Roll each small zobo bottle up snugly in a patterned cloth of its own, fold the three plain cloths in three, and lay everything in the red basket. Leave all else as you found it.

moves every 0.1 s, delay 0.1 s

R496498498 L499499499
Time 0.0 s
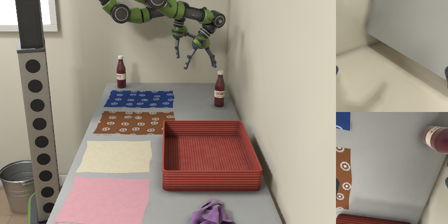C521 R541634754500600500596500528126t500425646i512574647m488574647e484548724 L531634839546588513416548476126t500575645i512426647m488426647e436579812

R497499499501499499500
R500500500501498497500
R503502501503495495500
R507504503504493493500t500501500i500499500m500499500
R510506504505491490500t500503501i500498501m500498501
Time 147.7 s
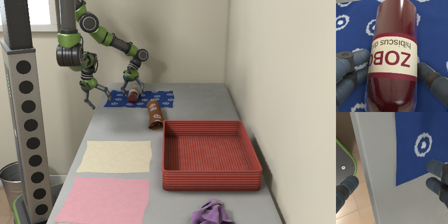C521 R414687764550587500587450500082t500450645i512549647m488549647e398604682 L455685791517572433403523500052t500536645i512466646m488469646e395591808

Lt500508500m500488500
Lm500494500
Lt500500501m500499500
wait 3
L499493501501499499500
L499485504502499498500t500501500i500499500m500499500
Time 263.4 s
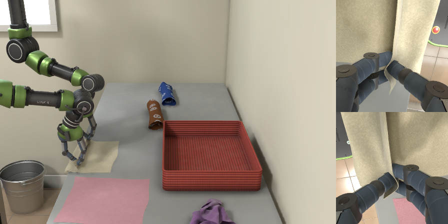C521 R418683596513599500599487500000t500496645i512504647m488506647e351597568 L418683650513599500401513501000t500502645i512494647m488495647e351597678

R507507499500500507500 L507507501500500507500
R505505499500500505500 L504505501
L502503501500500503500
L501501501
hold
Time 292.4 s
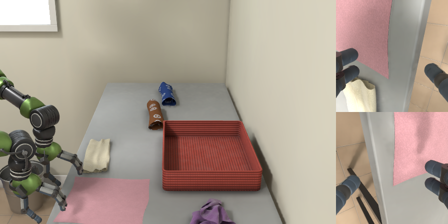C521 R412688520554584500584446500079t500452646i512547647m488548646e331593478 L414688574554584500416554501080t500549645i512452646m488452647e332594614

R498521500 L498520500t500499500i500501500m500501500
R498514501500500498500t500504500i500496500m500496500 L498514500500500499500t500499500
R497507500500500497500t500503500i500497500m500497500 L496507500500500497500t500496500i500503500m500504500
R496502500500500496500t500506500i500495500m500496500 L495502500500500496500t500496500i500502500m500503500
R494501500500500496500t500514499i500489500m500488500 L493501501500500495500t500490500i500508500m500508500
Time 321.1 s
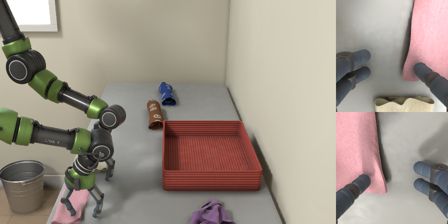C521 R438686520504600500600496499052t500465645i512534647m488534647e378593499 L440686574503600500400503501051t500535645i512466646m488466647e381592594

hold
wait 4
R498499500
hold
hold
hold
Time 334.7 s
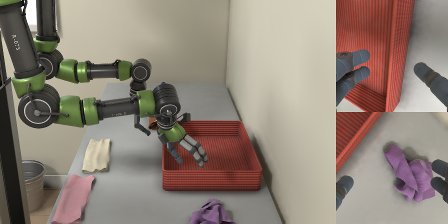C521 R520652540552585500558465426094t500444646i512554647m488555647e416596512 L490659618550587500413550501053t500536645i512465646m488466647e391596621

R510513496510516499500t500504500i500495500m500496500
R510514495510517499500t500504500i500495500m500496500
R511516495510517499500i500495500m500496500
R511517496510516499500t500504500i500496500m500496500
R511519496510516499500t500504500i500496500m500495500
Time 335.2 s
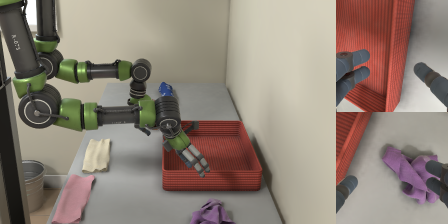C521 R525658538553585500538476411082t500449646i512547647m488549647e417596512 L490659618550587500413550501053t500536645i512465646m488466647e391596621

R511520496510516499500i500497500m500495500
R511522496510516499500t500504500i500496500m500495500
R511522496510516499500t500504500m500496500
R511522497510516499500t500504500i500497500m500496500
R510520497509514499500t500504500
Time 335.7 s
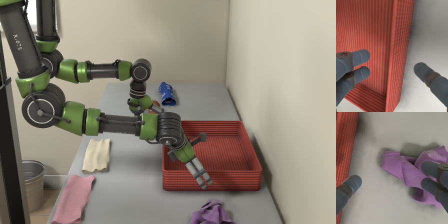C521 R530666537554584500517489402071t500455646i512542647m488543647e419595512 L490659618550587500413550501053t500536645i512465646m488466647e391596621

R509518498508512499500t500504500i500496500m500497500
R507514498506509499500t500512498i500489499m500490499
R505510498504507499500t500503500i500497500m500497500
Rt500499500i500502500m500501500
R500502499501503500500
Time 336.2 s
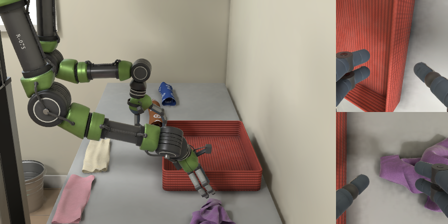C521 R534673536555584500501499400053t500464645i512534646m488535646e423595512 L490659618550587500413550501053t500536645i512465646m488466647e391596621

hold
hold
hold
R501501501500500502500t500501500i500499500m500499500
R503503501500499504500i500499500m500499500
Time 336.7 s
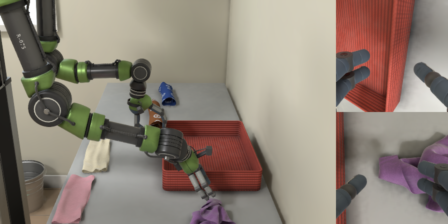C521 R534674536554584499499500400061t500460646i512539647m488539647e423595512 L490659618550587500413550501053t500536645i512465646m488466647e391596621

R506506502500499506500t500506500i500496500m500496500
R507508502500500507500t500503500i500497500
R508511502500500508500t500506499i500495499m500495499
R508514501500500509500t500513497i500489498m500489498
R508518500500500508500t500503500i500498500m500498500
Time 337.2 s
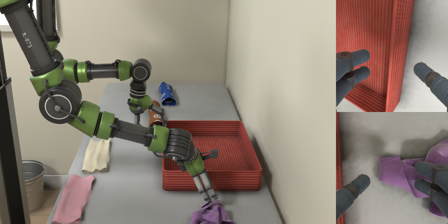C521 R536677536547588499499500400051t500466645i512534646m488534646e430593512 L490659618550587500413550501053t500536645i512465646m488466647e391596621

R507520499500500508500t500507499i500495500m500495500
R506520499500500506500t500495501i500502501m500503501
R504517498500500505500t500496501
R502511499
R500505499
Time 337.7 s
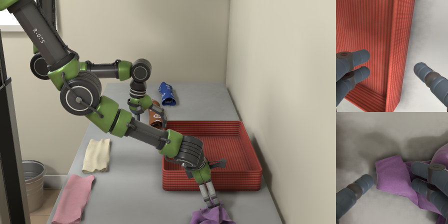C521 R539685536538592499499500400046t500468645i512531646m488531646e444587513 L490659618550587500413550501053t500536645i512465646m488466647e391596621

hold
hold
hold
hold
Rt500502500i500499500m500499500
Rt500509498i500494499m500494499
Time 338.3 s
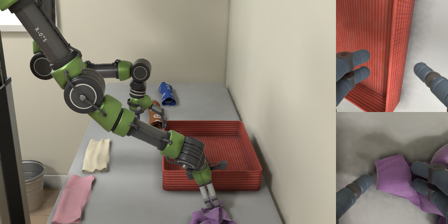C521 R539686536538593499499500400047t500467646i512531646m488532646e447586513 L490659618550587500413550501053t500536645i512465646m488466647e391596621

Rt500503500i500498500m500498500
Rt500509498i500493499m500493499
Rt500500501i500500501m500500501
R499499499t500506499i500496500m500495500
Rt500515495i500488497m500488497
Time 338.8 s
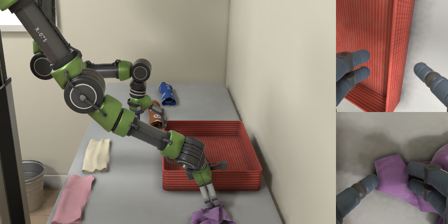C521 R539686536538593499499500400035t500474645i512527646m488527646e447586513 L490659618550587500413550501053t500536645i512465646m488466647e391596621

Rt500525490i500479494m500479494
R499499499t500524489i500480493m500480493
Rt500513495i500487496m500487496
R499499499t500504501i500494500m500494500
R499499499t500498504i500499502m500499502
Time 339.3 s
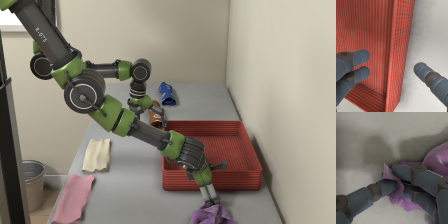C521 R539686536538593499499500400000t500497637i512509642m488509641e447586513 L490659618550587500413550501053t500536645i512465646m488466647e391596621

Rt500500502i500497500m500497500
R499499499t500500502i500497500m500498500
R499499498t500503500i500496499m500496499
R498499498
R498499497t500509496i500490496m500490497
R498499497t500511494i500488495m500489495
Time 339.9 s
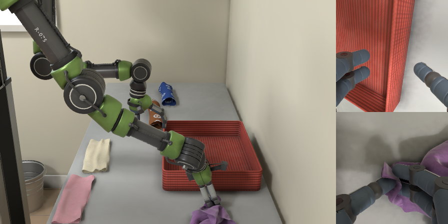C521 R539686535538593499499500400000t500496640i512509644m488508644e447586513 L490659618550587500413550501053t500536645i512465646m488466647e391596621

R499499496t500515492i500485494m500486494
R499499496t500516491i500485493m500485493
R499499496i500484493
Rt500516491m500485493
hold
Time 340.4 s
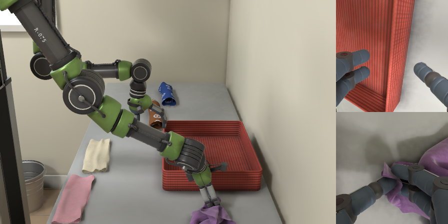C521 R539686534538593499499500400000t500497640i512508644m488507644e446586512 L490659618550587500413550501053t500536645i512465646m488466647e391596621

hold
Ri500484492
Rt500517490
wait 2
R498495499
R497491499500500499500
R495485498500500497500
R493480497500500496500
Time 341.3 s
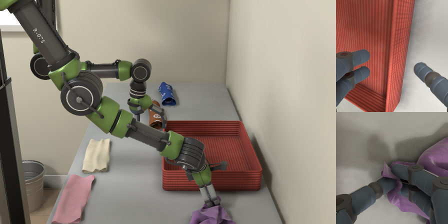C521 R539685533538593499499500400000t500497641i512508644m488507644e445587512 L490659618550587500413550501053t500536645i512465646m488466647e391596621

R492474497500500495500
R491469496500500494500
R489465496500500493500
R488463496500500492500
R488462497500500492500m500484492
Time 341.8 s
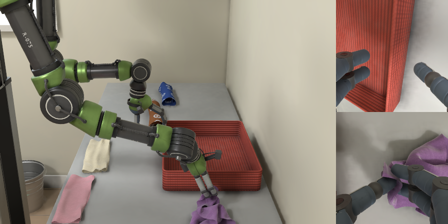C521 R536674532545589500499500400000t500497641i512508644m488507644e432592511 L490659618550587500413550501053t500536645i512465646m488466647e391596621

R488461497500500492500
R487461497500500492500
R487461497500500492500
R487462497500500491500
R487462497500500491500
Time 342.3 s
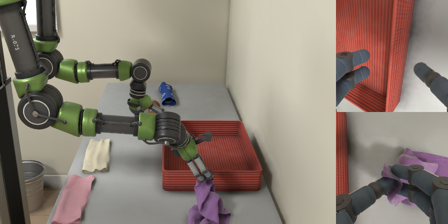C521 R532658530554584500499500400000t500497641i512507644m488507644e417596511 L490659618550587500413550501053t500536645i512465646m488466647e391596621

R487462497500500492500
R487461497500500492500
R487462498500500492500
R487462498500500493500
R487462498500500493500
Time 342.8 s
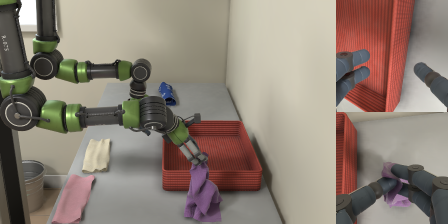C521 R527643529564577500499500400000t500497641i512507644m488507644e406597510 L490659618550587500413550501053t500536645i512465646m488466647e391596621

R488461498500500493500
R487462499500500493500
R487461499500500494500
R487462499500500494500
R487461498500500494500
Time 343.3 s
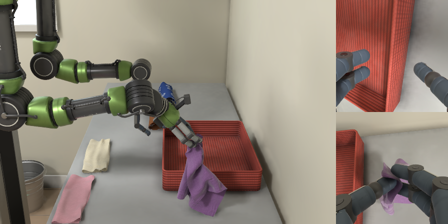C521 R522628529570571500499500400000t500497641i512507644m488507644e398597510 L490659618550587500413550501053t500536645i512465646m488466647e391596621

R487462498500500494500
R487462499500500494500
R487462499500500494500
R487462499500500494500
R487461499500500494500
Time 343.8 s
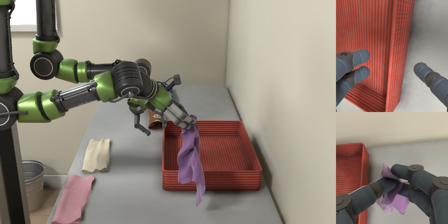C521 R518613528576565500499500400000t500497641i512507644m488507644e392596510 L490659618550587500413550501053t500536645i512465646m488466647e391596621

R487462500500500495500
R487462500500500495500
R488464500500500495500
R489468500499500496500
R490472500500500497500
